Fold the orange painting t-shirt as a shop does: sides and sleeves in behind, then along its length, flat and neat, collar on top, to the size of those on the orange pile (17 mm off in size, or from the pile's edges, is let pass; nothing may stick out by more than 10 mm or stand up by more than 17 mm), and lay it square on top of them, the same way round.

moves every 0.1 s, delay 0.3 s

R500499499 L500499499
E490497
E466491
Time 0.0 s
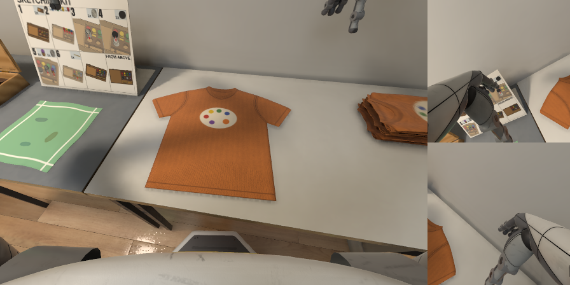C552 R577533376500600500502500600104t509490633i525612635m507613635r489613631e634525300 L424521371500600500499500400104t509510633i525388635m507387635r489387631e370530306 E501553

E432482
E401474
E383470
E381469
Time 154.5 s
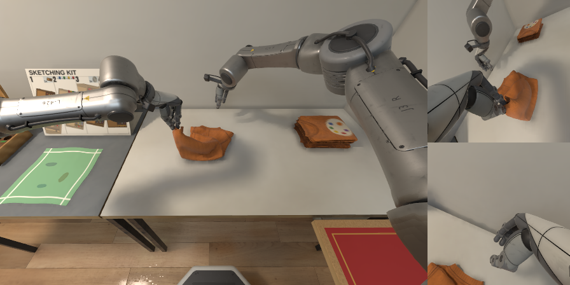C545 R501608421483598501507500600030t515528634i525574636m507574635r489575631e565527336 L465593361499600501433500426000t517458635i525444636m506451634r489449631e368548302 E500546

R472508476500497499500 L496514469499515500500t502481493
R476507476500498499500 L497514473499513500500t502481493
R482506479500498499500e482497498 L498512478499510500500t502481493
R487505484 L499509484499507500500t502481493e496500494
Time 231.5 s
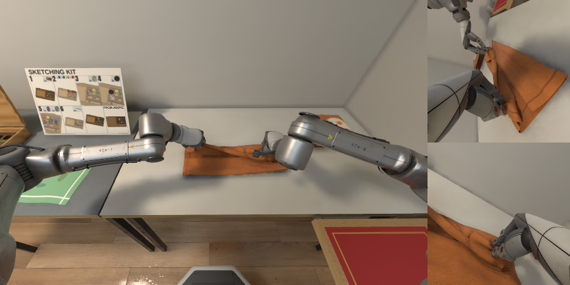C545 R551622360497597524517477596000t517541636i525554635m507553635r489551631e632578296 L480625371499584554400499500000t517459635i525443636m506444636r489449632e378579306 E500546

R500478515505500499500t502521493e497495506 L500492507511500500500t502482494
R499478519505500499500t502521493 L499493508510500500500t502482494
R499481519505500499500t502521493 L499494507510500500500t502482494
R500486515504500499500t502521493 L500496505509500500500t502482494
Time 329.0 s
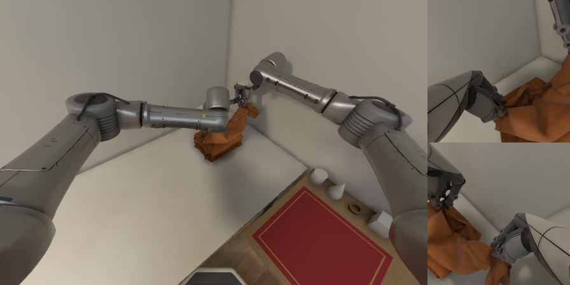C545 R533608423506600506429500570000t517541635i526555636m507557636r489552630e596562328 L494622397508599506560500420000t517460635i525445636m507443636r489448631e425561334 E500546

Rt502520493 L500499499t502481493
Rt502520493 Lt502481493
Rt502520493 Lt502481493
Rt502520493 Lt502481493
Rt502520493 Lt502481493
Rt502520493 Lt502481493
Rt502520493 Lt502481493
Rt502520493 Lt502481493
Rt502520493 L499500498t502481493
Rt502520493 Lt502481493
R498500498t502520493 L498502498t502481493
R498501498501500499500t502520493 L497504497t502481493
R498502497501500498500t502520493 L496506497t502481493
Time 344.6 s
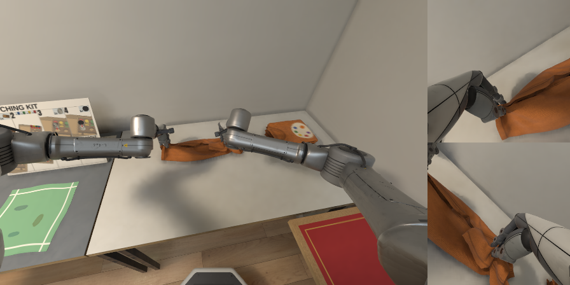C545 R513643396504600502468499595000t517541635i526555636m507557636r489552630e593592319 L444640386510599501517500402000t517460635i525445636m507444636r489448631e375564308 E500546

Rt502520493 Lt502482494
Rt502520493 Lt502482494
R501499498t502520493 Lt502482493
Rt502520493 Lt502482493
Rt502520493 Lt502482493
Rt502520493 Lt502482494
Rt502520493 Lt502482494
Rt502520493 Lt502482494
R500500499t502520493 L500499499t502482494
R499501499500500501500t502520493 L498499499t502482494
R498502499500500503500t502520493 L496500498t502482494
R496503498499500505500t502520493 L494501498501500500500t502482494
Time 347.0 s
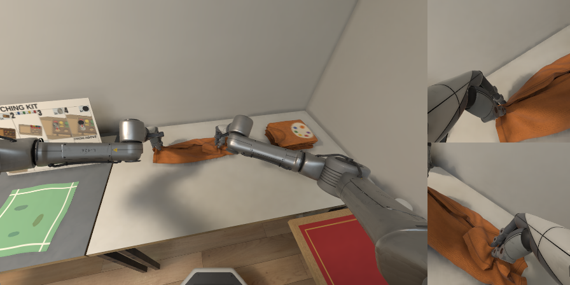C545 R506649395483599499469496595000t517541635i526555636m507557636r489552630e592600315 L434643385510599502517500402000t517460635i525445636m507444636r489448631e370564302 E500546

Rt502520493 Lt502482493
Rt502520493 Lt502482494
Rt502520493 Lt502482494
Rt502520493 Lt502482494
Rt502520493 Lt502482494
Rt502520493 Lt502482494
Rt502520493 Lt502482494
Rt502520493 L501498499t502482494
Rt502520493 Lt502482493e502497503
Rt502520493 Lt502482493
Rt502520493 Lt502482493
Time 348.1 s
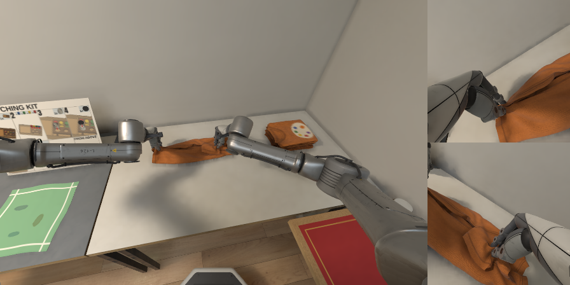C545 R505649395482598499469496595000t517541635i526555636m507557636r489552630e592600315 L434643385510599502517500402000t517460635i525445636m507444636r489448631e369564302 E500546

Rt502520493 Lt502482494
Rt502520493 Lt502482494
R501499499t502520493 L502499499t502482494
R502499499t502520493 L503499499500501500500t502482494
R505499500500500501500t502520493 L505499498t502482494
R508499501t502520493 L508499496t502482494
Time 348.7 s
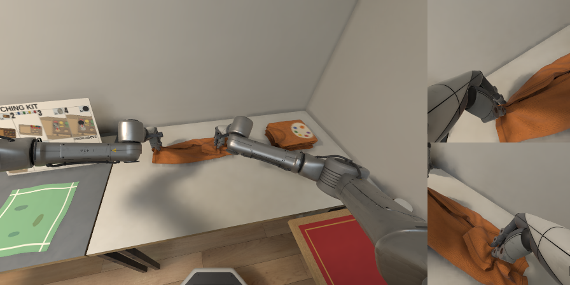C545 R505649395482598499469496595000t517541635i526555636m507557636r489552630e592600315 L434643385510599502517500402000t517460635i525445636m507444636r489448631e370563302 E500546

R511500501500500502500t502520493e507496500 L511500495t502482494
R513500501t502520493 L513500495t502482493
R514500501500500502500t502520493 L514501496t502482493
R514500501499500502500t502520493 L513501496t502482493
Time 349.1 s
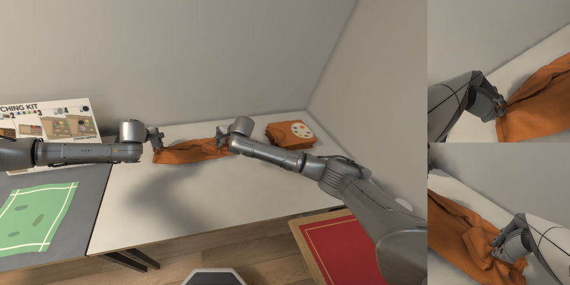C545 R507649395481598498469496595000t517541635i526555636m507557636r489552630e594599314 L437643384510599502517500401000t517460635i525445636m507444636r489448631e371564303 E500546

R514500501499500502500t502520493 L513502496t502482494
R513500501500500502500t502520493 L514502497t502482494
R514500501500500502500t502520493 L514503498t502482494
R514500501500500502500t502520493 L514503498t502482494
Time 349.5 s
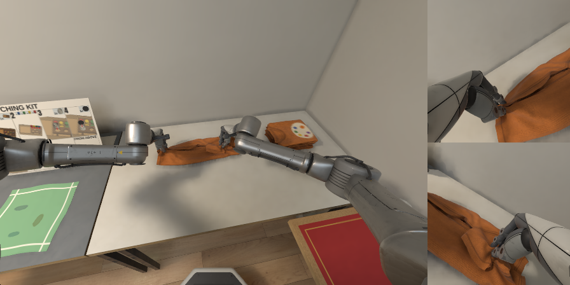C545 R512649396479598498469495595000t517541635i526555636m507557636r489552630e598599313 L441644382510599502517500401000t517460635i525445636m507444636r489448631e372566305 E500546

R513500501500500502500t502520493 L513504498t502482494e510504509
R512500501500500502500t502520493 L510504499t502482494
R510500501499500502500t502520493 L509503500t502482494
R506499501t502520493 L506502499t502482493
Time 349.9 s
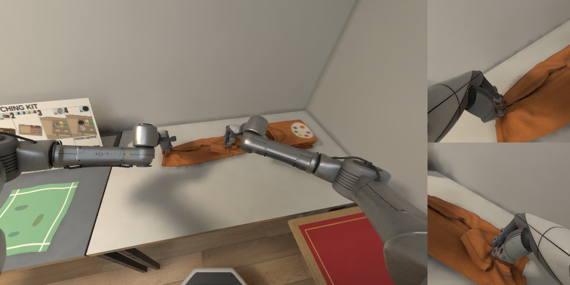C545 R518650397476597497469495595000t517541635i526555636m507557636r489552630e602598311 L447646382510599502517500401000t517460635i525445636m507444636r489448631e375569307 E500546

R503499500t502520493 L503501499t502482493
Rt502520493 Lt502482493
R501499499t502520493 L501499499t502482494
Rt502520493 Lt502482494
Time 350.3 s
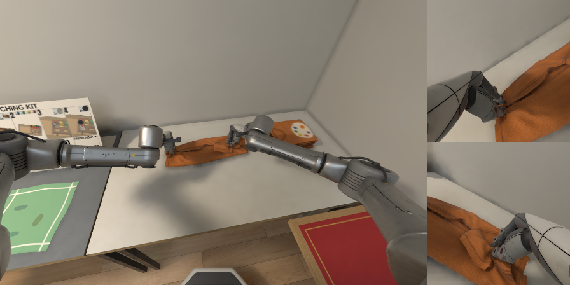C545 R521650398474596497469495595000t517541635i526555636m507557636r489552630e604597310 L451647382510599502517500401000t517460635i525445636m507444636r489448631e378570309 E500546

Rt502520493 Lt502482494
Rt502520493 Lt502482494
Rt502520493 Lt502482494
Rt502520493 Lt502482494
R501499499t502520493 L502500500t502482494
R503500499t502520493 L503501501499499500500t502482493
R505500499t502520493 L505502502t502482493
R507500500t502520493 L508504504t502482493
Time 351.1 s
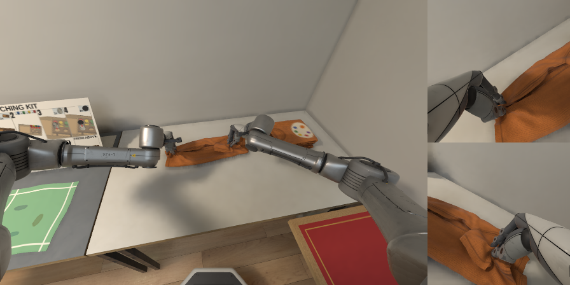C545 R522650398474596497469495595000t517541635i526555636m507557636r489552630e605597310 L451647382510599502517500401000t517460635i525445636m507444636r489448631e378570309 E500546

R508500500t502520493 L508504505t502482494
R509501500t502520493 L507504505t502482494
R508501500t502520493 L506503505501500500500t502482494
R508500500t502520493 L505503505t502482494
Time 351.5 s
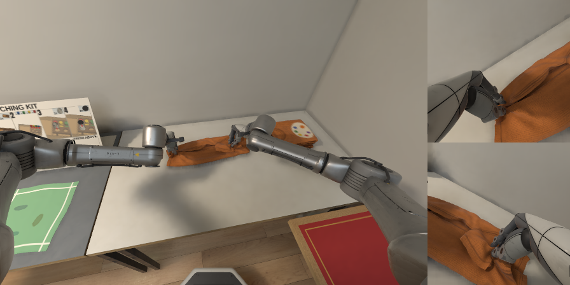C545 R524650398474596497469495595000t517541635i526555636m507557636r489552630e606596310 L453649383510599501518499402000t517460635i525445636m507444636r489448631e380571311 E500546

R508500500t502520493 L504503505t502482494
R508500500t502520493 L503502505t502482494
R506500499t502520493 L502501504t502482494
R504500499t502520493 L501500502t502482493
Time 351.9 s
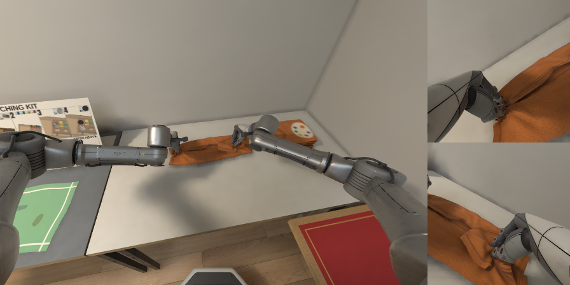C545 R527650398474596497469495595000t517541635i526555636m507557636r489552630e607596309 L456651386510599502517500402000t517460635i525445636m507444636r489448631e383573313 E500546

R502500499t502520493 Lt502482493
Rt502520493 Lt502482494
Rt502520493 Lt502482494
Rt502520493 Lt502482494
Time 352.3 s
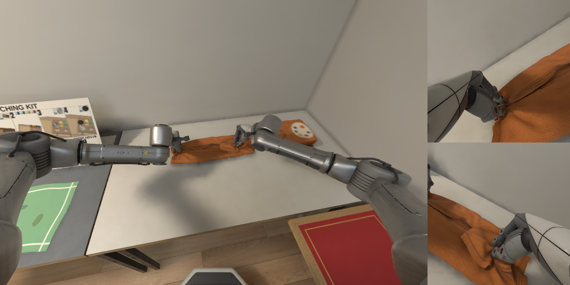C545 R530651399474596497469495595000t517541635i526555636m507557636r489552630e609595308 L457652388510599502517500402000t517460635i525445636m507444636r489448631e385574314 E500546

Rt502520493 Lt502482494
Rt502520493 Lt502482494
Rt502520493 Lt502482494
Rt502520493 L500500499t502482493
Rt502520493 Lt502482493
Rt502520493 Lt502482494
Rt502520493 Lt502482494
Rt502520493 Lt502482494
R500500499t502520493 Lt502482494
R500501499t502520493 L500501499t502482494
R499503499t502520493 Lt502482494
R499503499t502520493 L500501499t502482494
Rt502520493 Lt502482493
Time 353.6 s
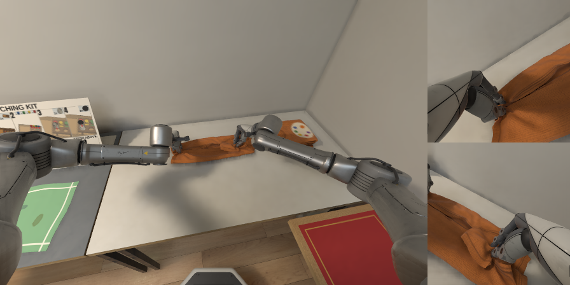C545 R530651399474596497469495595000t517541635i526555636m507557636r489552630e609595308 L457652388510599502517500402000t517460635i525445636m507444636r489448631e385574314 E500546

R500502499t502520493 L500501500t502482493
R499503499t502520493 L500501500t502482494
Rt502520493 L500501499t502482494
Rt502520493 L500502499t502482494
Rt502520493 Lt502482494
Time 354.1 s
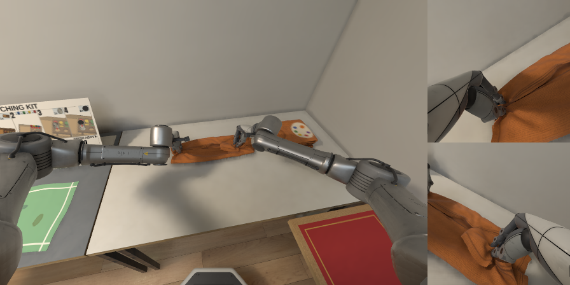C545 R530651399474596497469495595000t517541635i526555636m507557636r489552630e608596309 L457652388510599502517500402000t517460635i525445636m507444636r489449631e385575314 E500546

Rt502520493 Lt502482494
Rt502520493 Lt502482494
Rt502520493 Lt502482494
Rt502520493 Lt502482494
Rt502520493 Lt502482494
Rt502517494i497491497m500496498r500503501 Lt502484495i498509497m500504498r499498500
Rt500502498i499505501m500508500r499514502 Lt499498498i500495500m500492500r499486502
Rt497484499i500521501m500522500r499525502 Lt497516499i501478500m500478500r500474502
Rt496476499i500528500m500526500r500528501 Lt496523499i501474500m500475500r500472501
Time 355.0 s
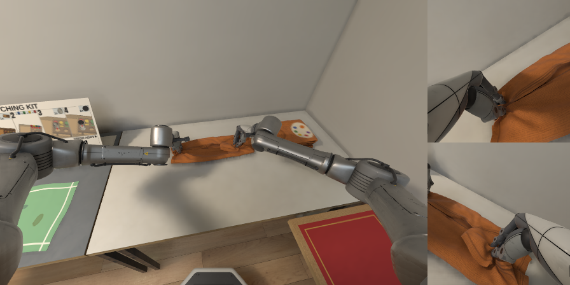C545 R530652399474596497469495595000t517541635i526555636m507557636r489551630e608596309 L457653389510599502517500402000t517460635i525445636m507444636r489449631e385575314 E500546

Rt496475499i499525498m499522500r500521500 Lt496525500i499477499m500478500r501481498
Rt497481499m499516500r500518499 Lt497518499i498482497m499485499r500485497
R500501499t498487498i499504499m499510499r500513499 Lt498511499i498487497m499490499r500489497
Rm500507500r500510499 Li500496499r500496500
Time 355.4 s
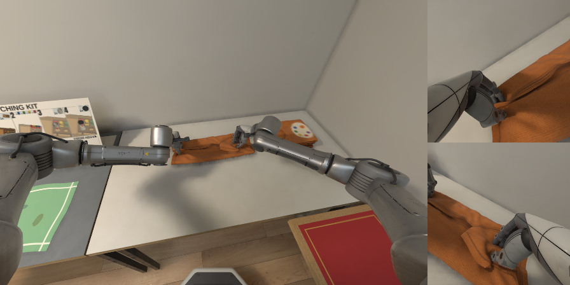C545 R530652399474596497469495595028t515529634i526572637m507575635r488573631e608596309 L457653388510599502517500402030t515472634i526427636m507425635r489426633e385575314 E500546

R500501499t500499500m500505500r500504500 Lt500501500i501500501m500495500
Rt501511501i500497500m500499501r500494501 L500500499t501489500i501506502m500501501r500506501
R499501499t502519500i500494499m500495500r500491501 L501501499t502481500i500508501m500505501
R499502499t502520498i500492499m500494500 L501502500t502480498i499509500m500506500
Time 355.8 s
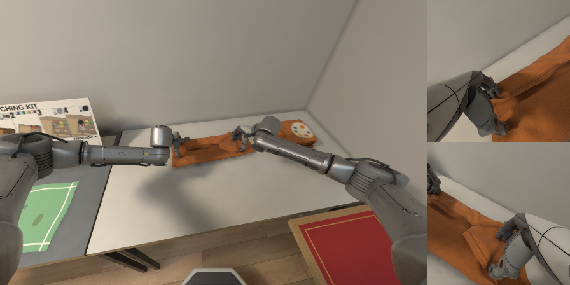C545 R530652399474596497469495595061t512510632i525585635m506590634r489591630e608596308 L457653388510599502517500402064t512490633i524410634m506410634r489411630e385575314 E500546

Rt501514498i500494499m500495500r500495500 Lt501486498i499508499m500506500r500503500
Rt500505500i500496500m500496501r500494500 Lt500493499m500505500r500505500
R500503498t499499501i500499500m500496500r500493500 Lt499500501i500503500r500505500
Rt499497501m500497500r500493500 L500502498t499503502m500503501r500505500
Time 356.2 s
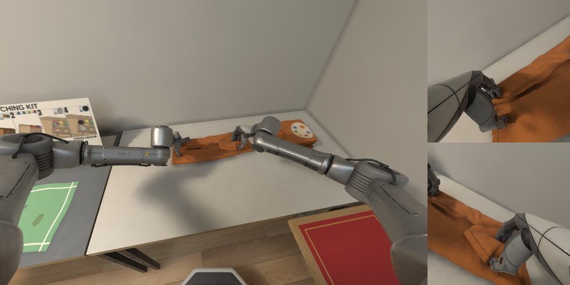C545 R529652399474596497469494595037t515529632i525578634m506586634r489584631e608597308 L457653389510599502517500402039t515471632i524418635m506414634r489416631e386576314 E500546

Rt499497501r500494500 Lt499503501r500504500
Rt499497501i500500501m500499501 Lt499503501r500503500
R500503499 L500503499m500502500r500503500
Lt499503501
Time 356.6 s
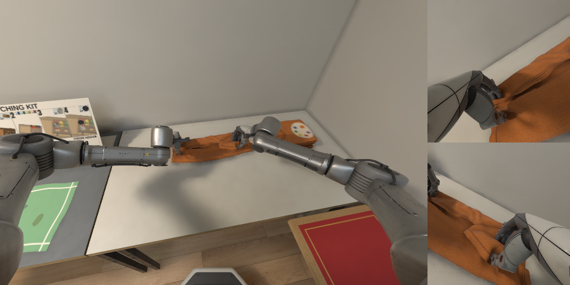C545 R529652399474596498469494595033t515530633i525576634m506582634r489578631e608597308 L457653389510599502517501402033t515469633i524422635m506419634r489422631e386576314 E500546

Rm500499500r499497501 L500502499m500501501
hold
Rt500499500 Lr500501500
R501503498
R501503498499500500500
Rr500498500
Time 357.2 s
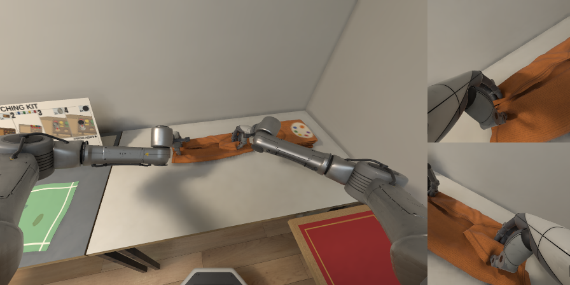C545 R529652399474597498469494595035t515527634i525576635m506580635r489575632e608597309 L457653389510599502517500402034t515471634i524422635m506421635r489426631e386576314 E500546

hold
hold
L500502498
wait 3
Rt499496501i500504500m500503501r500502500 Lt499505501i501497501m500498501r500497501
Rt498488501i500511501m500508501r500511500 Lt498512501i501491501m500492501r500489501
Rt497483500i500515500m500512501r500515500 Lt497517500i501488500m500488500r500485501
Rt498485499i500512499m500511500r500516500 Lt497516499i500489500m500488500r500485500
Rt498487499i500507499m500509500r499513500 Lt498513499m501491500r500488499
Rt498489499m500507500r499511500 Lt499509499i500498500m501494500r500492499
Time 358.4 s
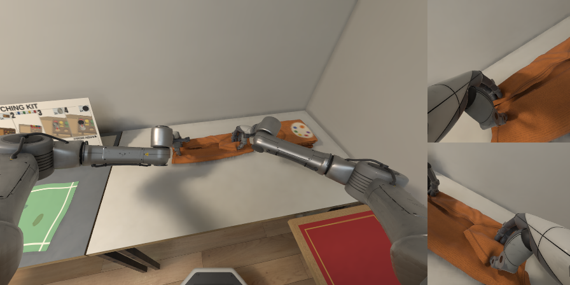C545 R530652399474597498469494595047t514521634i525583636m506584635r489580631e608597309 L457653389510599502517500402044t514477635i525416636m506417635r489419632e386576314 E500546

R500502499t498490500m500506501
Lm500496501
Rt499492500
Rr500501500 Lr499500500
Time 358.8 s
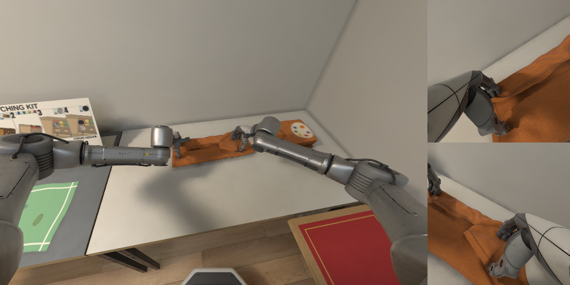C545 R530652399474597497469494595066t512511633i525593635m507593635r489595631e608596309 L457653389510599502517500402067t512491633i525409635m507408634r489405631e386576314 E500546

Rr500499500 Lt500501500r499501500
Rm500501500 Lt500500501
Rt499495500r500498500 Lt500499501i499499500r500502500
Lm499498502
Rr500498501 Lt500496500i500502500m500500501r500503500
Rt499497500i500499500 L499501500t501489500i500506500m500502500r500506500
Rt500506500i500496500m500498500r500495500 Lt501484499i500509500m500504500r500506500
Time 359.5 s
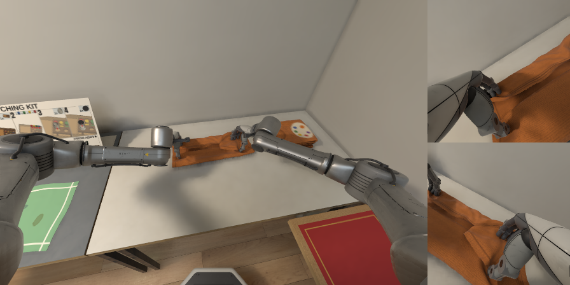C545 R530652399474597497469495595070t512508634i525593635m507594635r489596631e608596309 L457653388510599502517500402068t512492634i524408635m507408635r488406631e386576314 E500546

Rt501512500i500493500m500497500r500493500 Lt501487499i500508500m500505500r500507500
Rt501515499i500491500m500495500r500493500 Lt500493499i500506500m500506500r500507500
Rt500510499m500495500r500492500 L500502499t500498500i500505500m500506500r500508500
Rt500505500i500496500m500495500r500491500 Lt499500500m500505500r500507500
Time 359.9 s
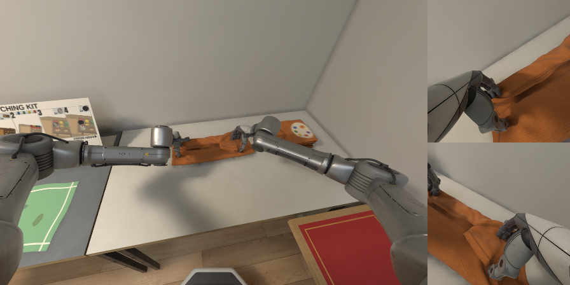C545 R530652399474597497469495595063t512512634i525589635m507592635r489592631e608596309 L457653389510599502517500402049t514479634i525416635m507411635r488413631e385576314 E500546

Rt499501500i500497500m500495500r500491500 Lr500506500
Rt499500500r500493500 Lm500502500r500504500
Ri500498500m499497500r500494500 Li500501500m500502501r500503500
R500503498r500495500
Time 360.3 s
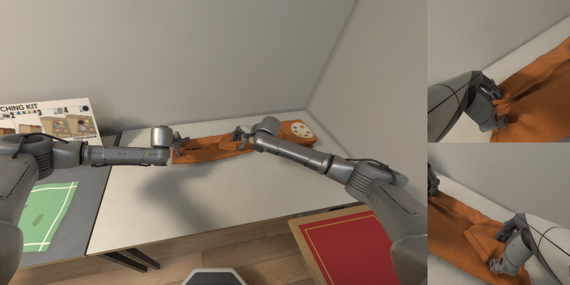C545 R530652399474597497469494595048t514521634i525582635m507587635r489585631e608596308 L457653389510599502517500402042t514477633i525420636m507417635r488421631e385576314 E500546

Rm500498500 Li500501500r500502500
Rt500499500 Li500501500m500501500
Rr500497500
Lt500501501
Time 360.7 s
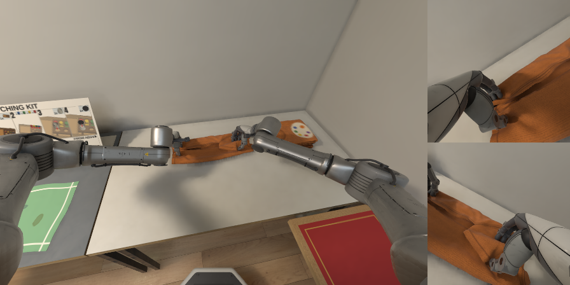C545 R530652399474597498469494595045t514521633i525580635m506583635r489579631e608597308 L457653389510599502517500402041t514477633i525421635m507419635r488425631e385576314 E500546

hold
Lr500501500
Li500501500m500501500
Lt500501500r500502500
hold
Lt500500499i500501500m500501501
hold
hold
Lt500500501
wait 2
Li500501500m500501500
Lt500499500r500501500
hold
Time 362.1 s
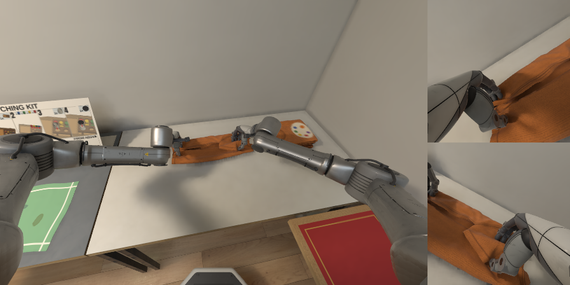C545 R530652399474597498469494595045t514521633i525580635m507583635r489578631e608597308 L457653389510599502517500402039t514477634i525423635m507421635r488427631e385576314 E500546

Li500501500
Rt499496501i500503501m500503501r500502500 Lt499503500i500497500m500498500r500496501
Rt498491501i500509501m500508501r500510501 Lt498509500i500490500m500491501r500486501
Rt498488500i500513500m500511501r499516500 Lt498514500i500484500m500486501r500485501
R500503499t498489499i500511499m499511500r499515500 Lt498514500i500486500m500486501r500484500
Rt498490499m499508500r499512499 Lt498511499i500490499m499489500r500485499
Rt499492500i500502500m499506500r500507500 Lt499508499i500496500m499492500r500488498
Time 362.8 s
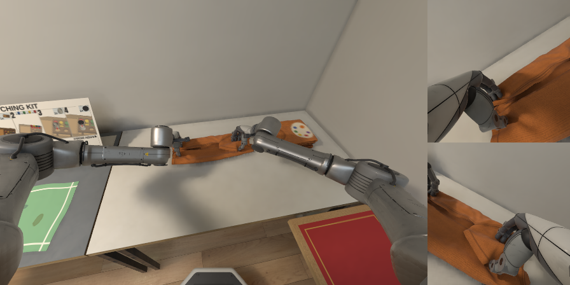C545 R530652399474597498469494595054t513516634i525586636m507587635r489584631e608597309 L457653389510599502517500402048t513481634i525417636m507417635r488420632e385576314 E500546

Rt499493500r500505500 L500502499i500499500m499494500r501492499
Li500501500
R500502499t499494500 L500501499t500501500m500497500r500501500
R500501499r500501500 Lt500493500i500503500m500501500r500507501
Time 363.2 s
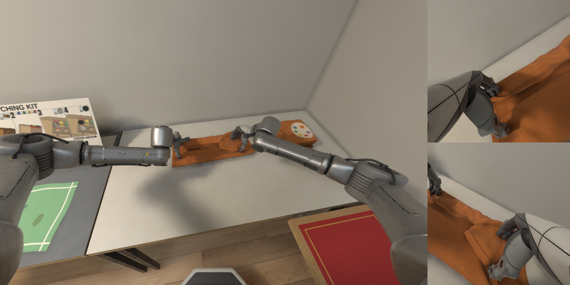C545 R529652399474597497469494595071t512508634i525595635m506595635r489598631e608596309 L457653389510599502517500402073t511494633i525405635m506405635r489401631e385576314 E500546

Rr500499500 L499500500t501487500i500506500m500504500r500510501
R501501498m500502501 Lt501486500i500507500m500505500r500509500
R501500498r500498501 L500500499t500492500m500505501r500507500
Lt500496500i500503500m500504501r500506500
Rr500498500 Lt500499500i500503500m500504501r500506500
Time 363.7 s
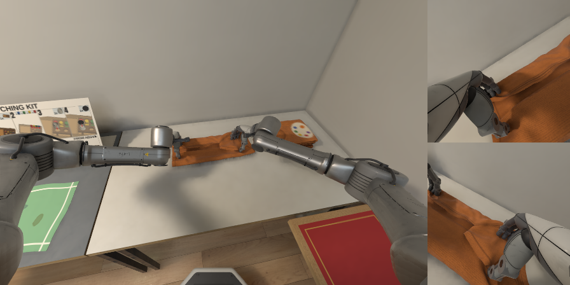C545 R529652399474597497469495595072t511507634i525595635m506596635r489599631e608596309 L457653388510599502517500402065t512489633i525408635m506406634r489407631e385576314 E500546

Rt500502500i500498500m500499500r500498500 Lr500505500
Rt500510500i500495500m500497500r500494500 L500500499m500503500r500504500
Rt501516500i500491500m500495500r500494500 Li500501500r500503500
Rt500512500r500493500
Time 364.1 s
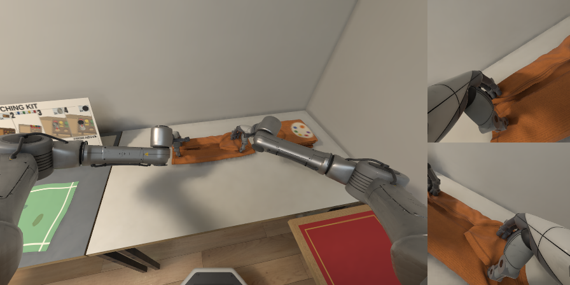C545 R530652399474597497469495595073t511506634i525595635m506596636r489597632e608596308 L457653388510599502517500402052t513481634i525413635m506412635r489415631e385575314 E500546

Rt500507500i500495500m500495500r500492500 Li500501500m500501500r500502500
Rt500503499i500496499m500494499r500491500
Rt500501500i500497500m500494500r500492500 Lt500501500m500501500
Ri500498500r500493500
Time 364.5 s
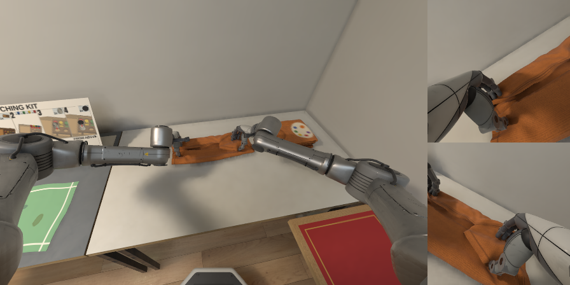C545 R530652399474597497469494595053t513519634i525586636m506591635r489590631e608596308 L457653388510599502517500402050t513481634i525415635m506415635r489419631e385575314 E500546

Ri500499500m500497500r500495500
Ri500498500r500496500
Rm500498500r500496500
hold
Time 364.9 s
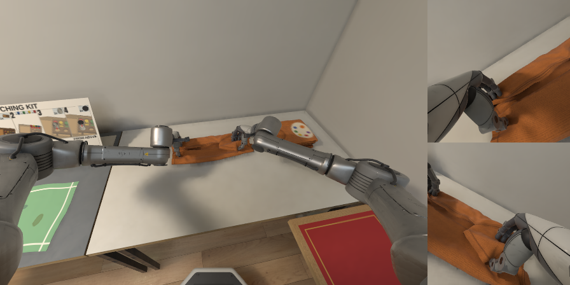C545 R530652399474597497469494595047t514521634i525583635m506585635r489582631e608596308 L457653388510599502517500402050t513481634i525415635m506415635r489420631e385575314 E500546

Rm500499500
Ri500499500m500499500r500498500
hold
R500500499i501500500r500499500 L500499499
R500498499t500498500i500503500m500502501r500503500 L500497499r500498500
R500493499t499496500i500505500m500504501r500508500 L500493499t500501500r500495500
R501488499t499495500i500505500m500504500r500509500 L500488499
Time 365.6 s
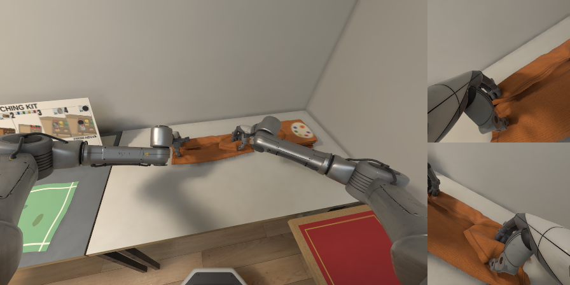C545 R530652399474597497469494595044t514521634i525580635m507582635r489578631e608596308 L457653388510599502517500402050t513482634i525415635m506415635r489420631e385575314 E500546

R501482499 L500483499r500496500
R501478498 L499478498
R503475498 L497475498
R504472498 L495473497e494480501
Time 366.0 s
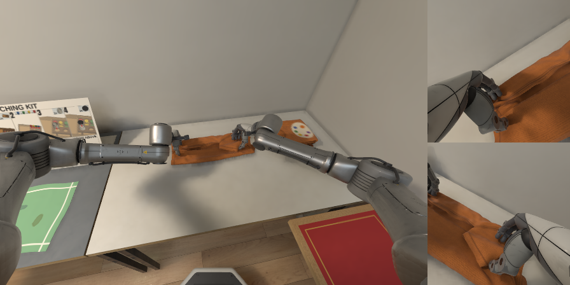C545 R530647399474596497469495595054t513516634i525585635m507586635r489586631e610594308 L457648388510599502518500402050t513482634i525416635m506416635r489415631e384573313 E500546

R505471499 L495473496
R507472498 L493474496
R508475497 L492477496
R509478498 L492479496
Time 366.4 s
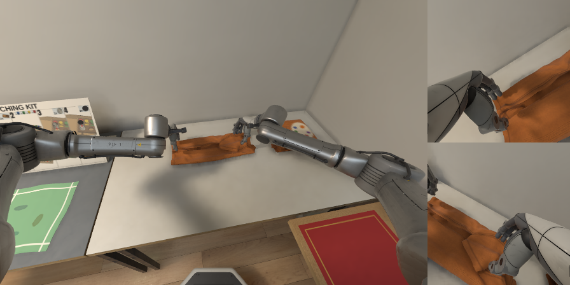C545 R532636398474596497469494595054t513516634i525586635m507586635r489587631e613588309 L455637387510599502517500402051t513482634i525416635m506416635r489414631e381565313 E500546

R507482498 L492484495
R506486498 L493488496
R505490498 L495491497
R504493499 L497494498
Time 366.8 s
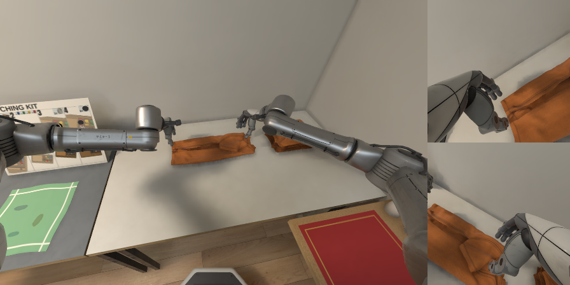C545 R535627398474596497469494595054t513516634i525586635m507586635r489587631e617583309 L451629386510599502517500402051t513482634i525416635m506416635r489414631e377560311 E500546

L498496499
hold
R500499499
hold
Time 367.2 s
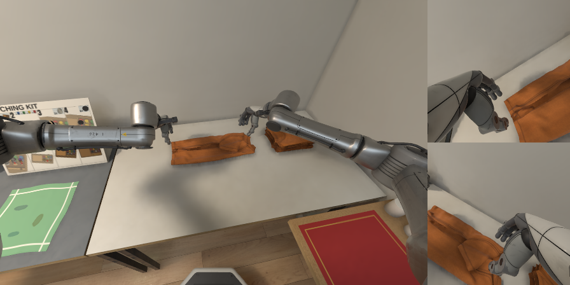C545 R537624398474596497469495595054t513516634i525586635m507586635r489587631e618581309 L450626385510599502518500402051t513482634i525416635m506416635r489414631e375558310 E500546

hold
L500500498500500498500t500497500i500503500m500503500r500503500
L500501499500501496500t501496500i500505500m500504500r500505500
L501502499m500504500
L502504499501500499500t501496500i500505500m500504500r500505500
L503507500i500505500m500504500r500505500
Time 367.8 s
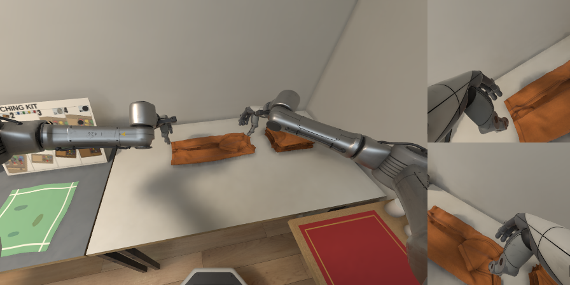C545 R537624398474596497469495595054t513516634i525586635m507586635r489587631e618581309 L450626385513599502517499401046t514480634i525418635m506418635r489417631e374558309 E500546

L503508501m500504500r500505500
L504509501t500497500i500505500m500504500r500505500e506504505
L504511500i500504500m500504500r500505500
L504513500500500500500t500497500i500505500m500504500r499505500
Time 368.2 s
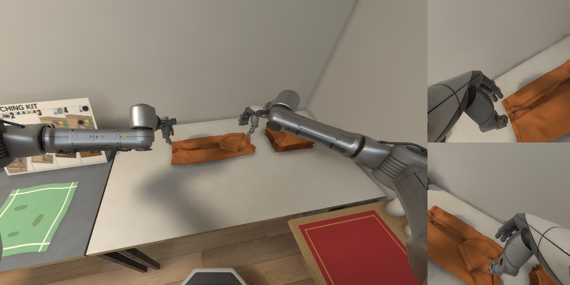C545 R537624398474596497469495595054t513516634i525586635m507586635r489587631e618581309 L451629385514599502517500401037t514477634i525424635m506423635r489423631e375560309 E500546

L504516500t500497500i500505500m500504500r499505500
L503517501t500497500i500505500m500504500r500505500
L503517501t500497500i500505500m500504500r500505500
L503517500t500497500i500505500m500504500r500505500
